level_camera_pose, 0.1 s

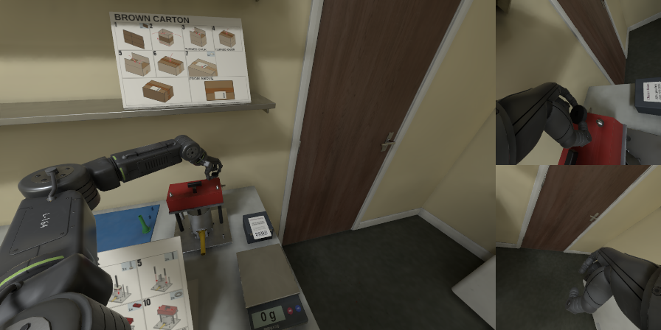R 453 279 157, 0 100 0, 50 0 87, 17, tips 14 19 90, 14 60 91, 5 37 63, -9 34 55, -18 33 50. L -139 415 585, 2 100 2, -50 3 -87, 13, tips 15 -21 91, 15 -56 92, 6 -38 52, -9 -36 47, -18 -35 42. Base. Head 30 31. Camera 714, 0 52 85, 100 0 0
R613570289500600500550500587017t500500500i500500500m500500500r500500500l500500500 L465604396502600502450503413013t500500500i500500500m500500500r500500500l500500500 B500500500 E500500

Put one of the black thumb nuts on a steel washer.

R613570289500600500550500587016r500500501 L466613395502600502450503414000t500493497i501509496 E499500
